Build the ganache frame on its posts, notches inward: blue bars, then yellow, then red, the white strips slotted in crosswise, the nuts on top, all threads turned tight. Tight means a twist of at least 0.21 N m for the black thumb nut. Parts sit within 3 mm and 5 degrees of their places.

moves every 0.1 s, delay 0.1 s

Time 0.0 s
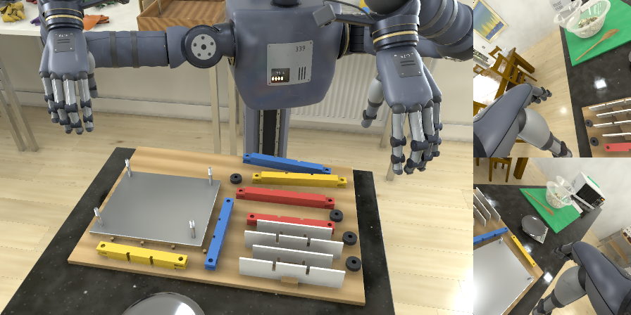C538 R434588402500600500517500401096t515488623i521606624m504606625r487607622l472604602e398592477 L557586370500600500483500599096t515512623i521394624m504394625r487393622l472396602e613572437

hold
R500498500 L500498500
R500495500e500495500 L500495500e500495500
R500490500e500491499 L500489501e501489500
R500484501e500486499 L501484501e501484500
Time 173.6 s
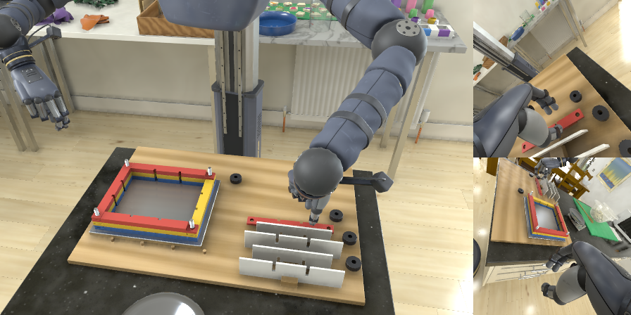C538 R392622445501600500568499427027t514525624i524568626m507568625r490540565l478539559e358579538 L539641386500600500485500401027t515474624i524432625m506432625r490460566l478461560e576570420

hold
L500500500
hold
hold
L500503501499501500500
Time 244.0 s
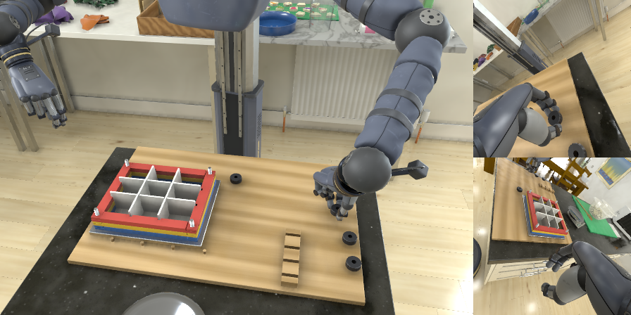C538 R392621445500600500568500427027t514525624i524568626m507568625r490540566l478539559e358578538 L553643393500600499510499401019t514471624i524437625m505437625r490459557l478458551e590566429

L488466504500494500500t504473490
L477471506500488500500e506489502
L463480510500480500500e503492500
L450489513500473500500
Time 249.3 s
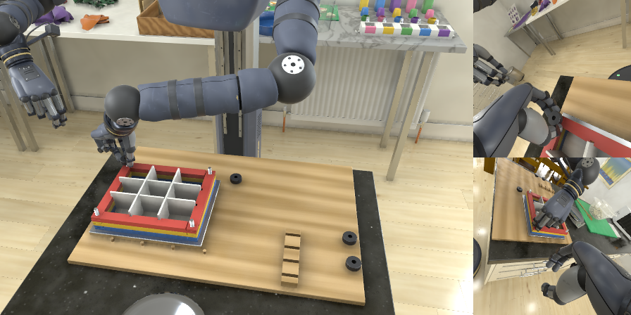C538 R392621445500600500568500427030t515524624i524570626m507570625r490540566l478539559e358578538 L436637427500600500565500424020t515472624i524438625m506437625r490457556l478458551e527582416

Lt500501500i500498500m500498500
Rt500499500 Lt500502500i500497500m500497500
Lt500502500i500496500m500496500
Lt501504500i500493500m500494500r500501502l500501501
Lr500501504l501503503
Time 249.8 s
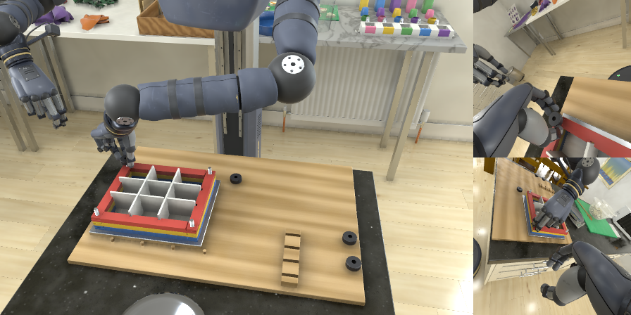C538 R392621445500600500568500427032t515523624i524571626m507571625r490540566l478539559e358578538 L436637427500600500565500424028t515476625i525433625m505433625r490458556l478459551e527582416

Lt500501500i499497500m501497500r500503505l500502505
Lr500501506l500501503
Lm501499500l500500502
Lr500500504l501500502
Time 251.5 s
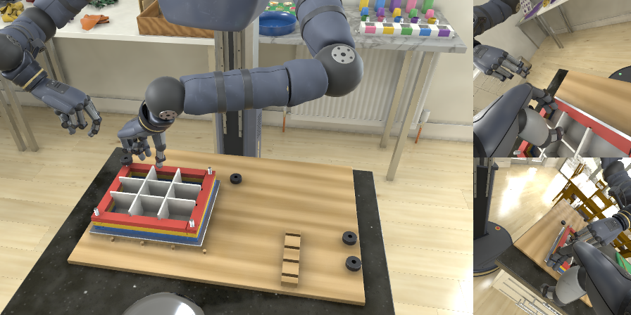C538 R414625436500600500599500510033t515523624i524571626m507571625r490540566l478539559e371589500 L461630413500600500579500439033t515477625i524429625m507429625r490460566l479461559e558576415

R537505486500457500500e527489444 L564501468500486500500
R536505486499458500500e524477445 L563500467500486499500
R530506487499463500500e523475453 L563500467500486499500
R524507490500470500500e522478462 L564500467500486500500
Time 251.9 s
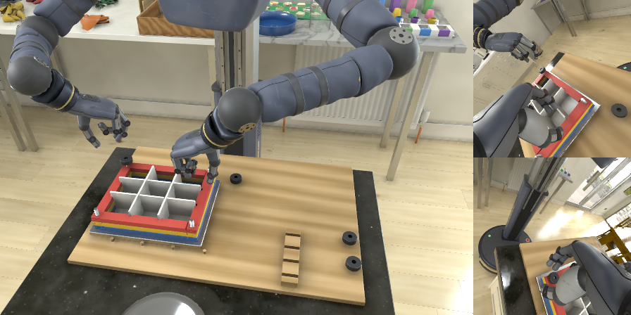C538 R429627429500600500574500567033t515523624i524571626m507571625r490540566l478539559e381582477 L488630398500600500590500457033t515477625i524429625m507429625r490460566l479461559e579570423

R517507494500479500500e517483474 L564500467500486500500
R509506497500488500500e510489485 L563500467500486499500
R504504499500495500500e504495494 L562500467500486499500
L562500467500486500500
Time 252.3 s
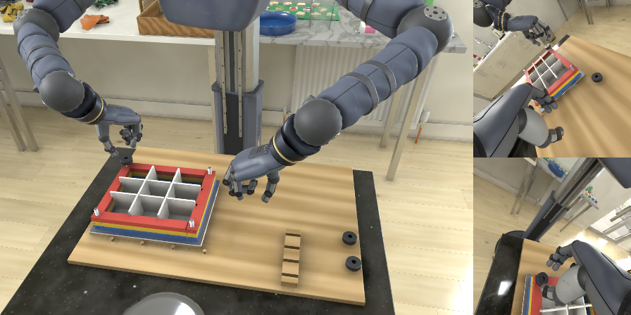C538 R435630427500600500553500585033t515523624i524571626m507571625r490540566l478539559e387577469 L515630384500600500597500476033t515477625i524429625m507429625r490460566l479461559e592564431

L563500467500486500500
L563500467500486499500
L557505471500487499500
L548512476500489500500
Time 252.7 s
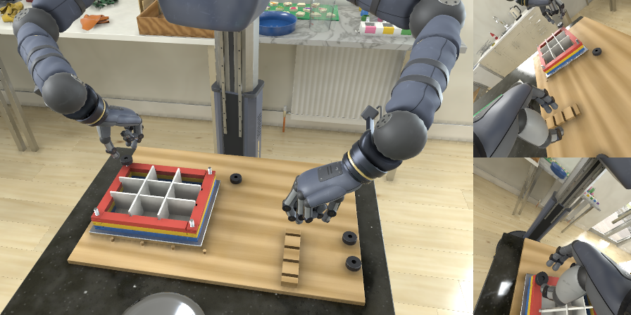C538 R436630426500600500553500585033t515523624i524571626m507571625r490540566l478539559e386577469 L542630369500600500600500497033t515477625i524430625m507429625r490460566l479461559e597562434

R499501500 L533519483500492500500
L519523489500496499500
L508522495500498499500
L503516498
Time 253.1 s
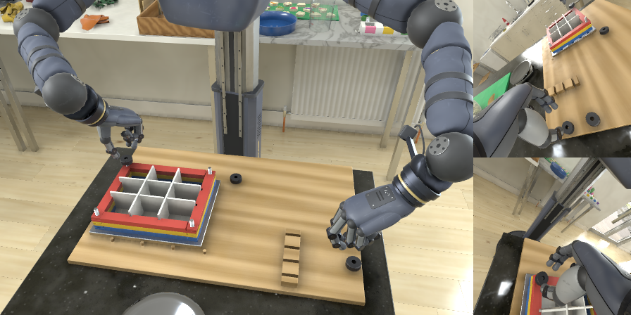C538 R435630426500600500553500585033t515523624i524571626m507571625r490540566l478539559e386577469 L555638363500600501600500507033t515477625i524430625m507429625r490460566l479461559e594566433

L500509500
hold
hold
hold
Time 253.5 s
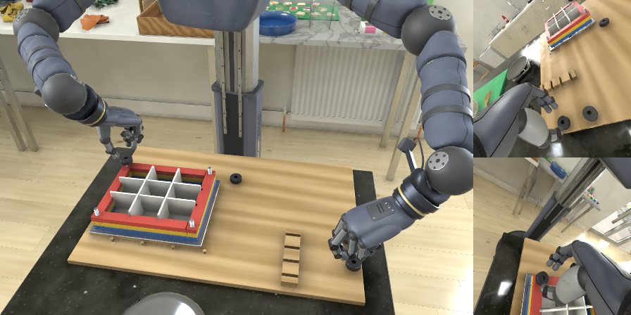C538 R435630426500600500553500585033t515523624i524571626m507571625r490540566l478539559e386577469 L555642363500600501600500508033t515477625i524430625m507429625r490460566l479461559e593567433

hold
hold
L499500500e500496499
hold
hold
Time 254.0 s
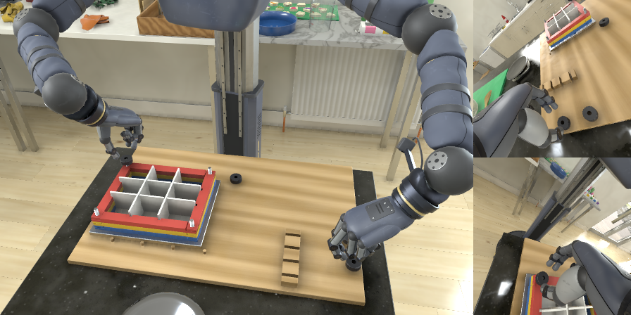C538 R435630426500600500553500585033t515523624i524571626m507571625r490540566l478539559e387577469 L555642362500600500600500508033t515477625i524430625m507429625r490460566l479461559e593566433

hold
R500504500 L501503500
R500508501499500500500 L502506500
R500513501 L502511500499500500500
R500515501 L501514500
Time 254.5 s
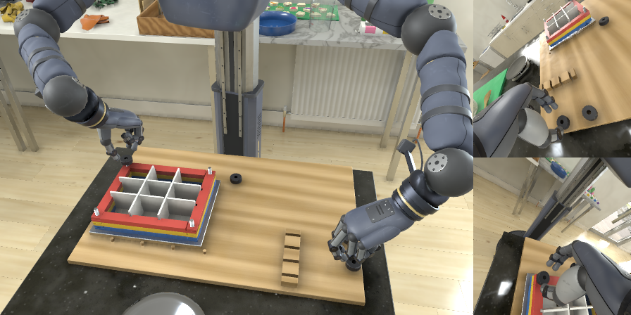C538 R435633427500600499553500585033t515523624i524571626m507571625r490540566l478539559e387578470 L555643362500600500600500508033t515477625i524430625m507429625r490460566l479461559e592567432

R500513501 L501515501
R500508500 L501513500
R500504500 L500509500
L500505500
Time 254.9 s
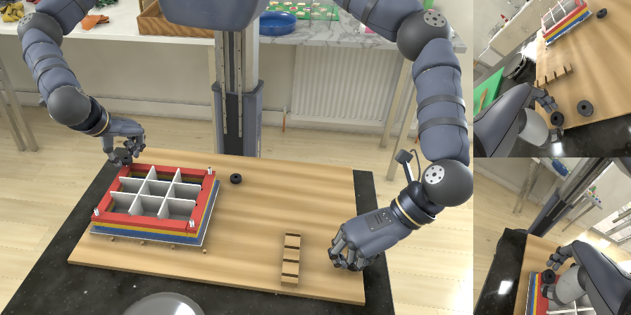C538 R435637427500600499553500585033t515523624i524571626m507571625r490540566l478539559e388580470 L556649362500600500600500508033t515477625i524430625m507429625r490460566l479461559e590570432

L500502500
hold
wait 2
Rt500503500i500498500m500499500 Lt500494500i500505500m500505500
Rt500508498i500495499m500497499r500500499l501500499
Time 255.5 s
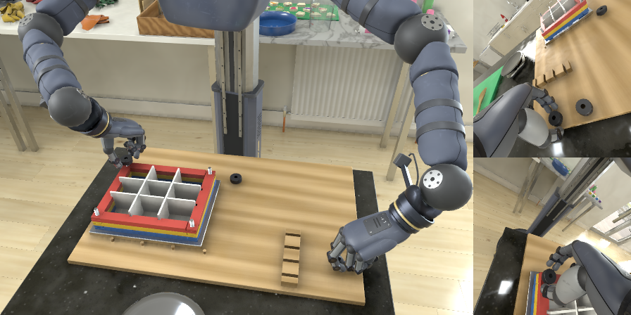C538 R436638427500600499553501585032t515523624i524571626m507571625r490540566l478539559e388580470 L556650362500600500600500508033t515477625i524430625m507429625r490460566l479461559e590571432

R500499500500501500500t500503500i500498500m500499500r500500501l501500500 Li500505500m500505500
Rt500499500m500499500 Lt500495500i500505500m500505500
R500499501500501500500m500500501r500500501l500500501 Lt500500499i500501500m500505500
Rt500498501 Lt500498500i500501500m500501500
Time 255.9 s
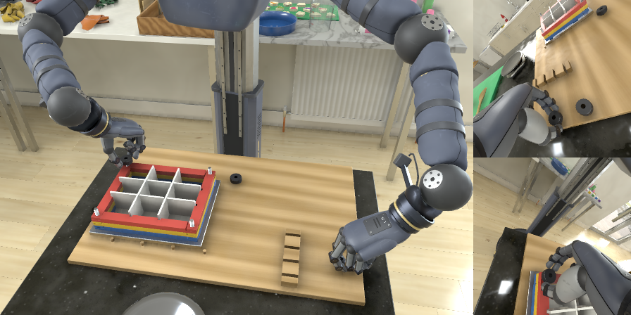C538 R435637427500600499554500584028t515525624i524568625m507569625r490540566l479539559e388580471 L556650362500600500600500508022t515473625i524435626m507435626r490460566l479461559e590571432

Rt500499500 Lt501487496i499506498m499504498r500500499l500500499
Lt502476493i498511497m499508496r500500497l501500497
L500498500t502479493
L499494501t502480493i499511496m500510496r500500497
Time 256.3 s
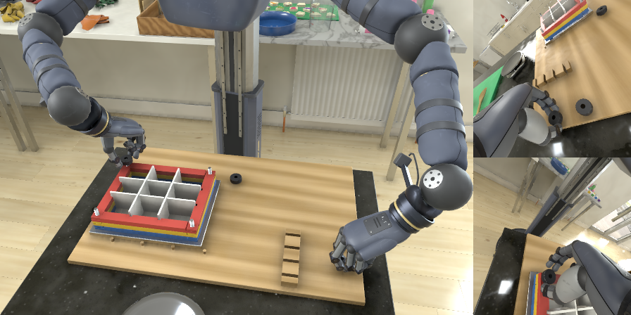C538 R436637427500600499554501584029t515524624i524569626m507569625r490540566l479539560e387580471 L556650362500600500600500508019t515470624i524435626m506436625r490460564l479461558e590571432

L495489502500497500500t502480493i499512496r500500497l501500498
L488485503500492500500t502479493l500500498
L475484505500484500500r500500497l500500498
L465485507500478500500t503478493m500511496r500500497l500500498
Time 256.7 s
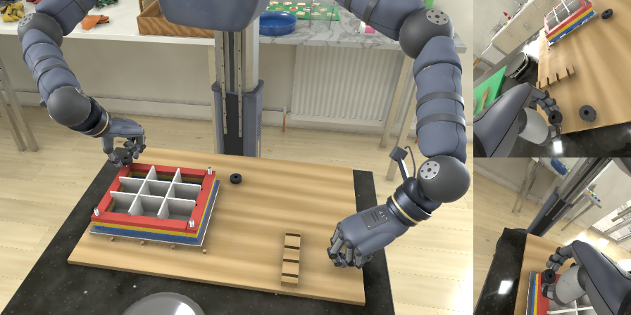C538 R435637427500600499554501584029t515524624i524569626m507569625r490540566l479539560e387580471 L552645363500600499599500516019t515470624i524436625m506436625r490460561l479461555e595567435

L462488508500476500500i497512496l500499498
L464491507500477500500t503476491i497513496m499512495r500499497l500499498
L466492507500478501500t503473490i497514495m499513494l500499498
L466493507500478501500i498515495
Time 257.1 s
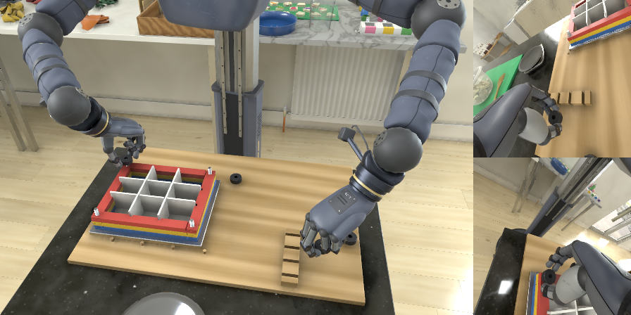C538 R435637427500600499554501584029t515524624i524569626m507569625r490540566l479539560e387580471 L537641366501600500588499548019t515470624i524436625m506436625r490459558l479460553e599562437

L467494507501479501500r499499499l500499499
L467494507501479501500
L468494506500479500500e492514496
L463493507500477499500t503472489r500498499l500499500e486527496
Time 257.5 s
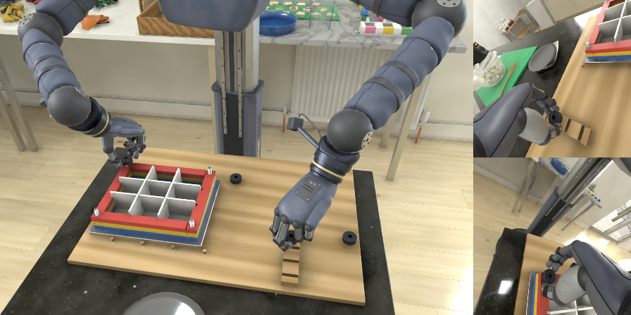C538 R435637427500600499554501584029t515524624i524569626m507569625r490540566l479539560e387580471 L523638370500600500569500572019t515470624i524437625m506436625r490458556l478459551e596564435

L454492509500470499500e474540492
L446490509500464500500
R499500500 L440489510499460500500
L439489510499460500500
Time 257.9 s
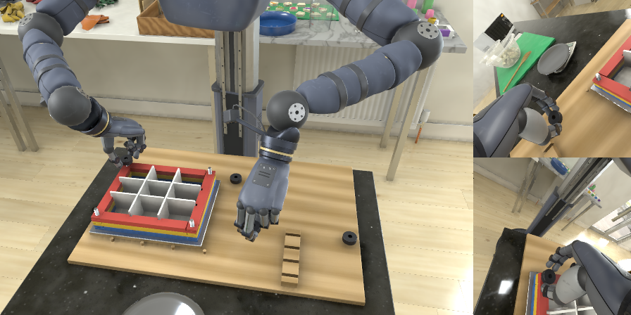C538 R436637427500600499554501584029t515524624i524569626m507569625r490540566l479539560e387580471 L503635374500600501531499595018t515470624i524436625m506436625r490457556l478458551e580582429

L445491510500465500500
L456495509500471499500e436517483
L470499507500480499500e454507488
L482502504500488499500
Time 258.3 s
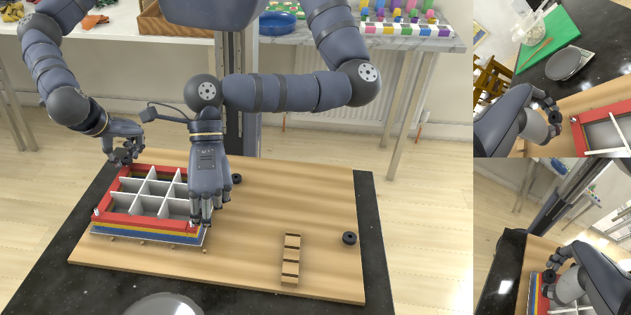C538 R435637427500600499554501584029t515524624i524569626m507569625r490540566l479539560e387580471 L481632378500600500484500599018t515470624i524436625m506436625r490457556l478458551e554591423

L493504502
L498503501500499500500
L501502500
hold
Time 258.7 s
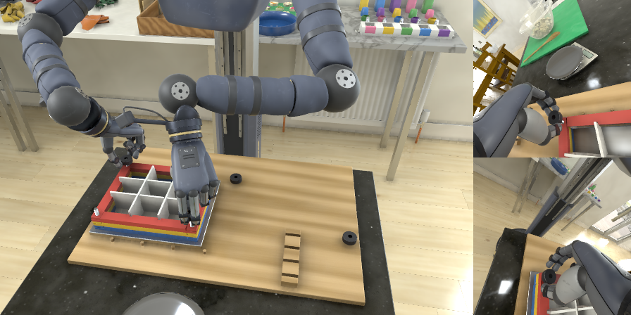C538 R435637427500600499554501584029t515524624i524569626m507569625r490540566l479539560e387580471 L478633379500600500476500597018t515470624i524436625m506436625r490457556l478458551e551592423

hold
Ri500499500m500499500
R500500500500501500500t500504500i500494500m500495500 L501502501
R500500500500502500500m500495500 L502503502500500499500
R500500500500503500500t500504500i500494500m500494500 L502505502
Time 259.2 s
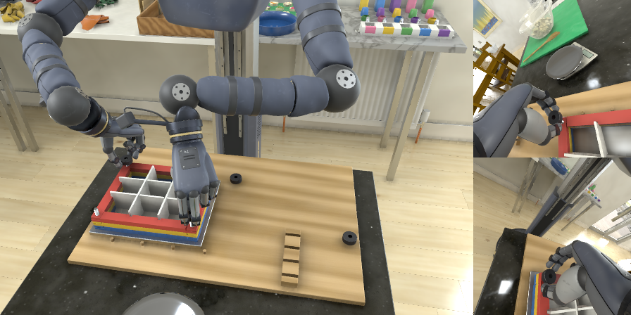C538 R435637427500600499555501583025t515526624i524566626m507566626r490540566l479539560e387580471 L478633379500600500477500597018t515470624i524436625m506436625r490457556l478458551e551592423

R500500500500503500500t500499500i500498500m500499500 L501507501
R500500500500505500500t501510497i499494498m499495497r500500499l500500499 L500509500
R500500500500509500500t502521493i498490496m499490495r500500497l501500497 L500509500
R500500500500521500500t503528490i498487495m499487494 L500506500
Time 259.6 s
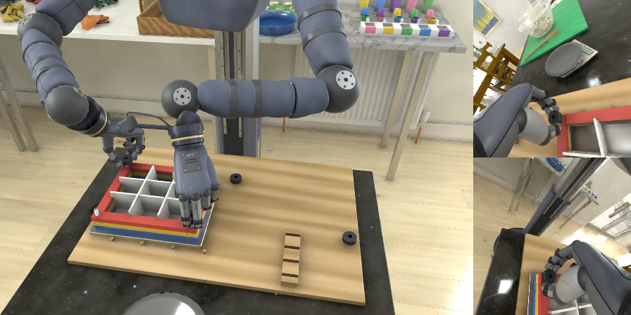C538 R435637427500600500561500580021t515527624i524563626m506564625r490540566l478539559e386581472 L479637379501600500477500597018t515470624i524436625m506436625r490457556l478458551e551593424

R500499500500534499500r500500497l501501497
R500499500500546499500i498486495m500487495r500500497l501501497e473507532
R500500500500552500500r500500497
R500500500500555500500r500500497l500500498
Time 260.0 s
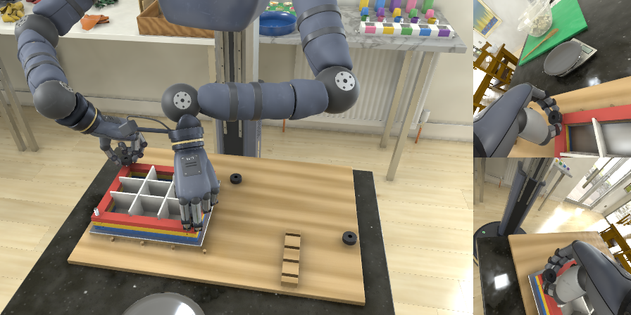C538 R435637427500600500593500537019t514529623i524562625m506564625r490540562l479540555e376584485 L479637379501600500477500597018t515470624i524436625m506436625r490457556l478458551e551593424

R500500500500556499500r500500497l500500498
R500500500499555499500
R500500501499553500500r500501498l500501498e495520540
R500499500500553500500e514539540 Lt504473490
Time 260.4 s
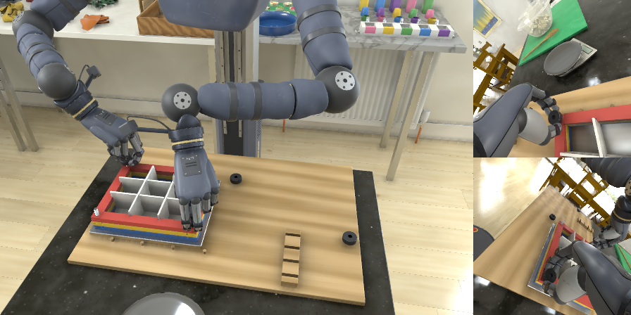C538 R435638427500600500591500458019t514529623i524562625m507564625r490540559l479540553e370589502 L479637379501600500477500597018t515470624i524436625m506436625r490457556l478458551e551593424

R499500500500554499500e525543535
R499500500500555500500t505525491m499486494r499501499l500501499
R499500500500555500500
R499500500500556500500
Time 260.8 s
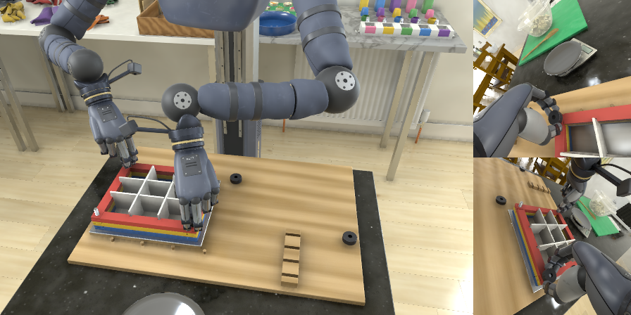C538 R436638427500600500535500406019t515529623i525563625m506564625r490541557l478541551e381605513 L479637379501600500477500597019t515470624i524436625m506436625r490457556l478458551e551593424

R499500500501556500500r500501499
R499499500501550501500
R499499500500540501500
R499499501500524501500
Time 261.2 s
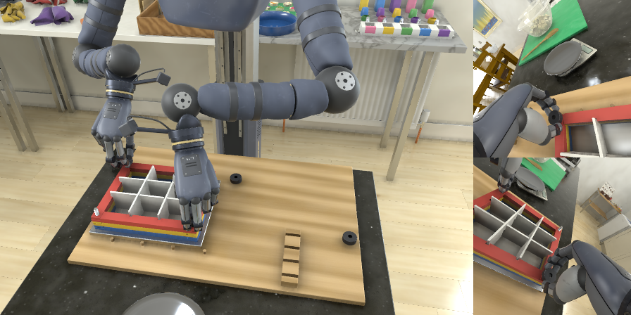C538 R436638427501600500461500408019t516529624i525563625m506564625r490542556l478542551e401616511 L479637379501600500477500597019t515470624i524436625m506436625r490457556l478458551e551593424

hold
hold
R499499501500498500500t502522493i497487496m500489496r500501499 L500500500500511500500
R499499500500493500500t500509498i499495499m500495499 L500500500500524500500
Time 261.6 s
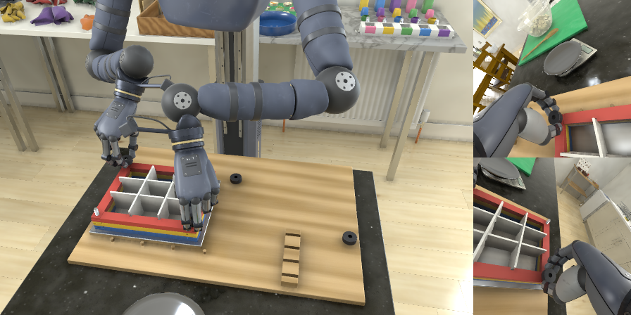C538 R436638427500600500448500414019t517529624i525563625m506563625r490542556l478542551e404617510 L479637379501600500478500598019t515470624i524437625m506436625r490457556l478458551e553593424

R499500500500479501500t500499500i500501500m500501500r500499500 L500500500500539501500e536483499
R500500500500465501500t499498500i500502500m500502500r500499500 L500501500500551501500
R500500501500454500500t499498499i500503499m500503499 L500500501500556500500
R500500500500448500500t499497500i500503500m500504500 L499500501500555500500e529468494
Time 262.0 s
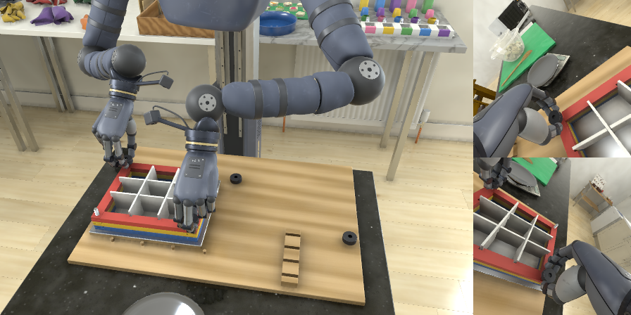C538 R435638427499600500481500402024t517527624i525566626m506566626r490542556l478542551e391612513 L479637379501600500538500592019t516470624i524436625m506437624r490457556l478458551e568584424

R500500500500451500500 L499501501501549501500
R500499500500458499500i500502500r500500502l500499501 L500500501501542501500
R500499501500461499500t499500500r500499504l501498503 L500500501500538501500
R500499500499462499500i499501500r500501505l500498505 L500500501500537501500
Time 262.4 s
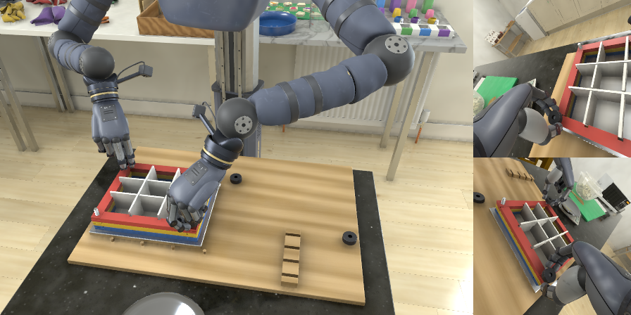C538 R435638427499600501545501411029t516524624i525568625m506569625r490541557l478541552e377601511 L479637379501600500588499547018t516470624i524436625m506437624r490457556l478458551e572574420

R500499500499462499500r500499506l500499503 L500500501500537501500
R500499500500462499500l500500502e487477479 L499500501500537500500
R500499500500459499500t500500501r500498503l501500502 L499500501500541500500
R499500500500455500500r500500502 L500500501501546500500t501473490i497515495
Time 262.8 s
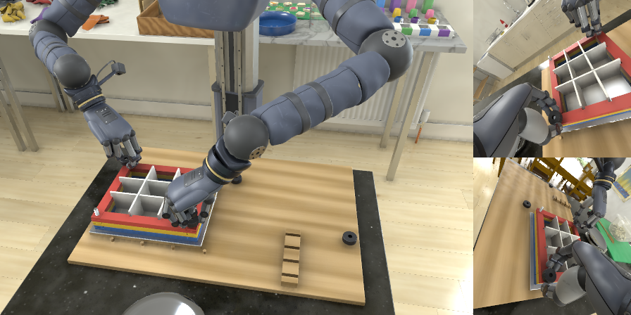C538 R435638427499600500586501448029t515525624i524569626m506569625r490540563l478539556e372592502 L479637379500600499600500495018t516470624i524436625m506437624r490457556l478458551e566574417

R500500500500450500500r500500502 L500500501501551500500
R500499500500446500500l500500502 L500500501500555500500
R500499500500444499500 L500500500500557500500e438491485
R500499500500443500500l500500502e526483454 L500500501500558500500
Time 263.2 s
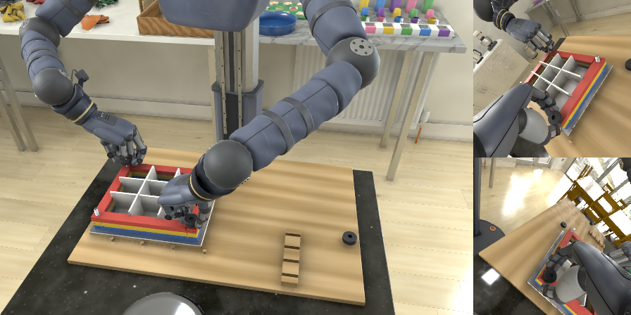C538 R435638427500600500598500521029t515525625i524569626m506569625r490540566l479539558e378588486 L479638379500600500569501428019t515470624i523437625m506437624r490457556l478458551e544573411

R500500500500447500500 L500500501499553500500
R500500500500456501500 L500500500499544499500
R500500501500469501500 L500499501499531499500
R500499501500485501500 L500499501499515499500
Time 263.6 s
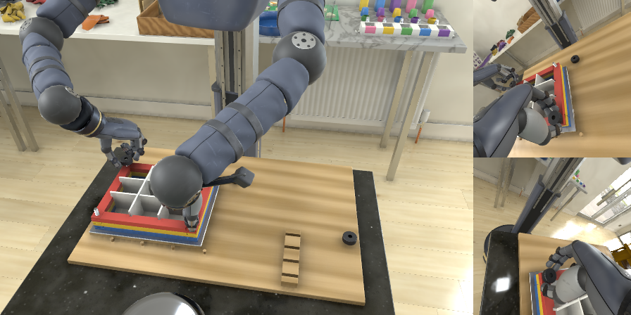C538 R435638427500600500561500579029t515525625i524569626m506569625r490540566l479539559e388582472 L479637379499600501506501400019t515471624i523437625m506437624r490457556l478458551e524569410

L500500500500505499500
hold
hold
Lt503472489m500511496
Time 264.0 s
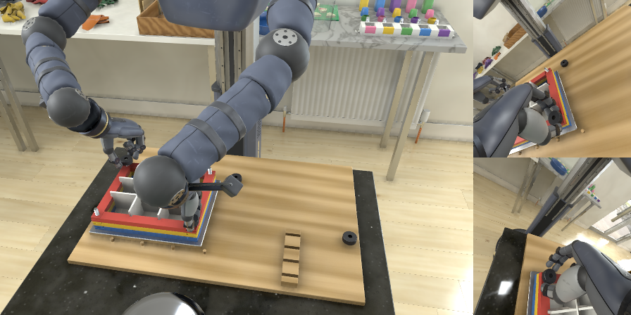C538 R435638427500600500555500584029t515525625i524569626m506569625r490540566l479539559e389582471 L479637379500600501497501400019t515471624i523437625m506437624r490457556l478458551e522569411

Rt500506500i500494500m500495500 L500500500499499500500t501484496i499508498m500506498
R500500500500501500500 L500500500499497500500t500499500i500501500m500501500e506497498
R500500500500502500500t500506500i500494500m500495500 L500500501500488500500t500502500i500499500m500499500
R500500500500503500500t500500499i500494500 L500500500500474500500t500502500i500498500m500498500
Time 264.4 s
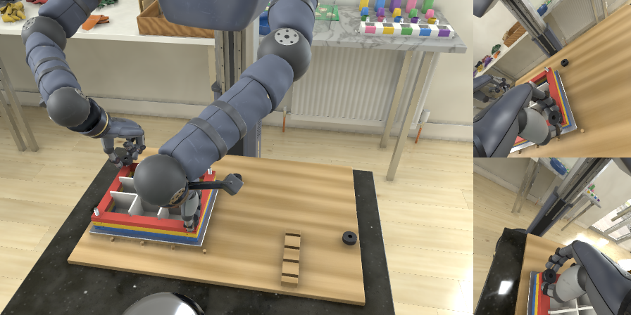C538 R435638427500600500555500583023t515527625i524564626m506565626r490540566l479539559e388582471 L479637379500600500501500400021t515472625i524436626m506436625r490457556l478458551e524569410

R500500501500504500500t500507498i499497499m500497499 L501500500500462500500t500503499i499496499m500497499
R500500500500506500500t501518494i499492497m500492496r500500498l500500498 L501500500500453500500m500496500e555508503
R500500500500513500500t503528490i498489495m499488494r500500497e491500507 L501500500500448500500t501503500i500497500m500498500
R501500500500527500500t503522493i498491497m499490496l501500497 L501499500500447501500t501502500r500501502l500501501
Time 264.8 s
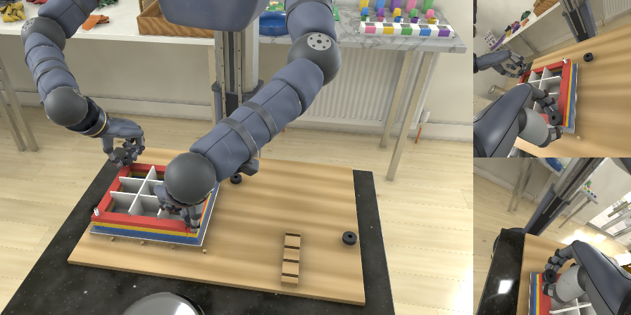C538 R435638427500600500562500579020t514528624i524563625m507565625r490540565l479539558e386583473 L479638379501600500556500417028t514475624i523432625m506432625r490457556l478458551e545572411

R500499501500539500500i498491497r500500497 L500499500500447501500t501500500m500499500r500502506l501502505
R500499501499547499500i498490497r500500497l501501498 L500499501499448500500t500499500r500501504l500501503e550498514
R500500500499549499500l500500498 L500499501499451500500r500502506l501501505
R500499500500546499500t502522493i498489497m500490496r500500497l500500498 L500499501499456501500r500501505l501501504
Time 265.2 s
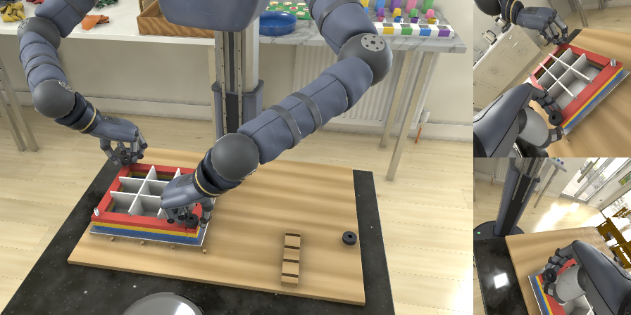C538 R435638427500600500595500531019t515529624i524563625m506564625r490540561l479540556e377587487 L479637379501600500598499480030t515476624i524431625m506431625r490458560l478460555e565572416

R500499500500542500500l500500498 L500500501500460501500
R500500500500540500500t502523492i498488496m500489495r500501497l500501498 L500500500500462501500l500501502e515510512
R500500500500540499500t503524492m500488495l500501498 L499500500500462501500r500500501l500500501e508527517
R500499500500541499500l500501498e497513529 L500500501500460500500e500538521
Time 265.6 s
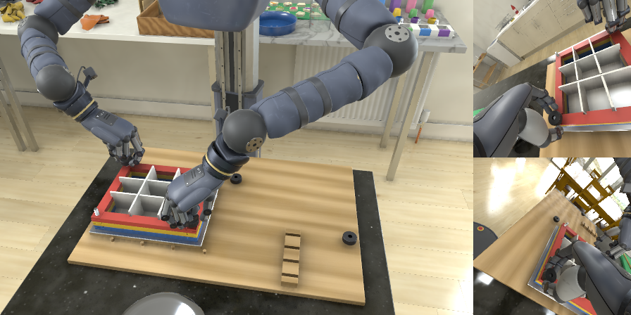C538 R435638427500600500595500470019t515529624i524563626m506564625r490540558l479540553e371590500 L479637379500600500593500537029t515476624i524431625m506431625r490459565l479461559e572576421

R500500500500545500500r499501499e511528532 L500500500500456500500e490544523
R499500499500550500500i498487496l500501499e520533530 L500500499500451500500
R499500499500554500500t502525491i498487495r499501499 L501500499500448499500
R499500499500556500500t503528490i498485495m500486494r500501499 L500500499499447499500
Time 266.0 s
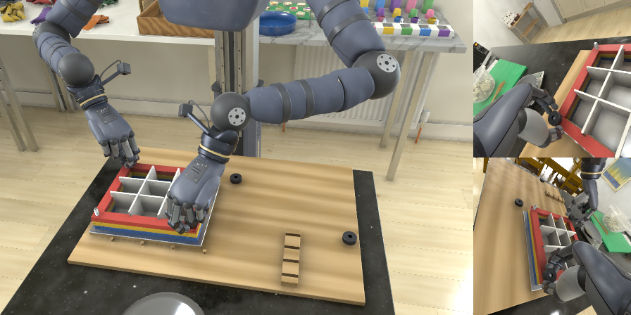C538 R435638427500600500555500416019t516530624i524563626m506564625r490541557l478541551e378602512 L479637379499600501550500586029t515476624i524431625m506431625r490460566l479461559e566591428

R499500499500556500500 L500501499500452499500
R498500499500556500500r500501499 L500501500500460499500
R498500499500550501500 L500500500500474499500
R499499499500541501500 L500501501
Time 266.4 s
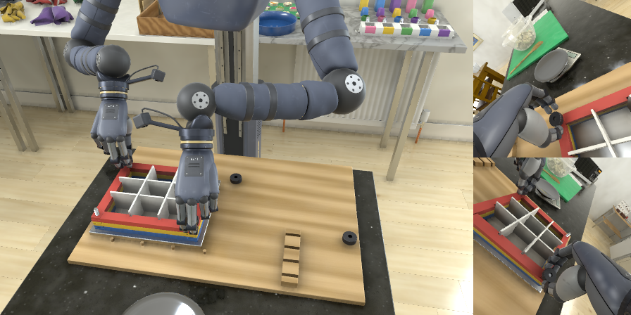C538 R436638427501600500477500403019t516529624i525563626m507564625r490542556l478542551e397615513 L479637379499600500489500599029t515476624i524431625m506431625r490460566l479461559e552599430

R499499500500526501500
R499500500500511501500 L499501500501500499500
hold
R498499500 L499499501
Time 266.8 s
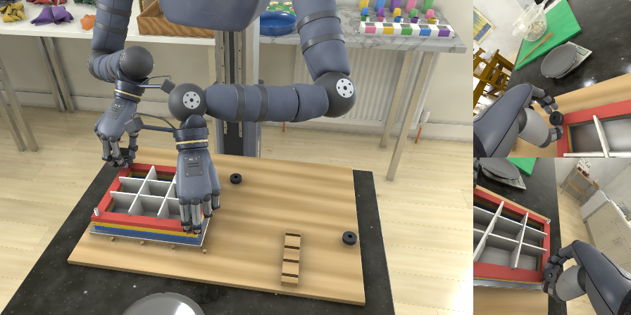C538 R436638427500600500448500415019t516529624i525562625m507564625r490543556l478542551e405618511 L479637378500600500484500599029t515476624i524431625m506431625r490460566l479461559e551599430

Rt502526490i497487495m499488495 Lt500499500i500502500m500501500
R499499500500498500500t500512497i498494498m499495498 Lt500495500i500505500m500504500
R499500500500495500500t500499500i500501500m500501500 L500500500500501500500i500505500
R498500500500484500500t500498500i500502500m500502500 L499500500500502500500t500496500i500505500m500504500
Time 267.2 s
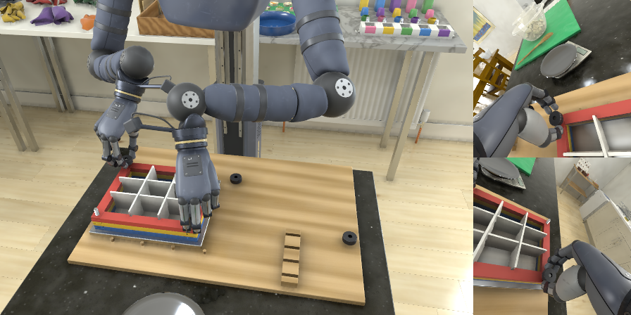C538 R436638427500600500449500414020t516529625i524563626m507564625r490543556l478542551e404617511 L479637379500600500484500599025t515474624i524434625m506433625r490460566l479461559e551599430

R499500500500470501500t500497500i500503500m501503500 L499500500500503500500t500501500i500501500m500504501
R500500500500456501500t499497500i500503500m500504500e453479507 L499500500500505500500m500504501
R500500500500447500500t499497500i500504500r500498502l500499501 L500500500500507500500t501492498i499505499m500502499
R500499501500443499500t499499500r500498506l500499503 L500501501500517500500t502480494i499510497m500506496r500500498l500500498
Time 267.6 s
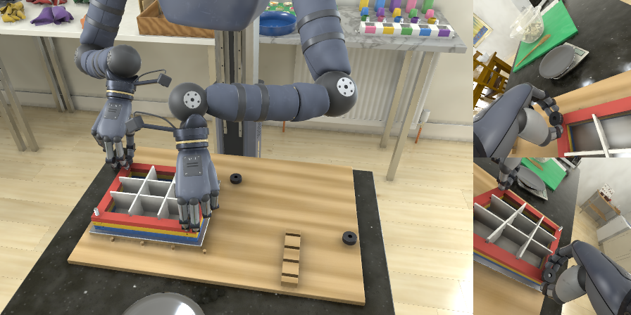C538 R435638427499600500495500400027t516525625i525567626m507568625r490542556l478542551e387609513 L479637378500600500490500600023t515475625i524435626m506437626r490460566l479461559e553598429

R501499501500442499500i499502500r500500505l500499503 L499501501500530500500t502478494i498511497m499508496r500500497l501500497
R501499501500443499500r500500504l501498506 L500500501500543500500
R500499500500444499500r500500502l500499503 L500500500500551500500i498511496m500509496r500500497l501499497e537473494
R500499499500447499500r500500502l500500503e493481472 L499501500500553501500t501480494r500500497
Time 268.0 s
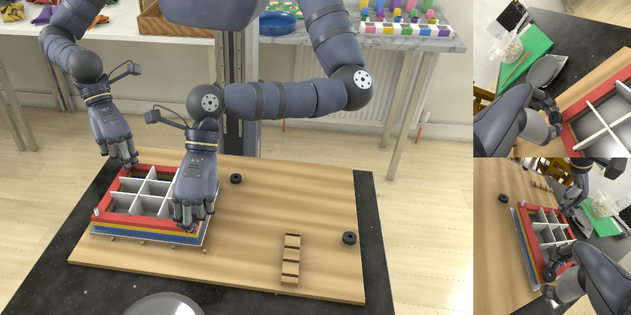C538 R435638427499600500570501429030t516524625i524569626m507569625r490541562l478539556e373595506 L479637379501600500539500592019t516471624i523436626m505436625r490460563l479461557e566591428

R500499499500451499500t499500500r500500502l500500502 L499501500501550501500t501477492i498513495m500511495l500500498e521467487
R501499500500454498500r500500502 L499500501501547501500t502474491i498514496r500500497l500500498e511462481
R499499500500458499500r500500502 L499500501500543501500t503473489i498514495m499512495l500500498e503461479
R499500501500461500500m499500500r500500502l501500501 L500500500500539501500t503473490r500499497l500499498
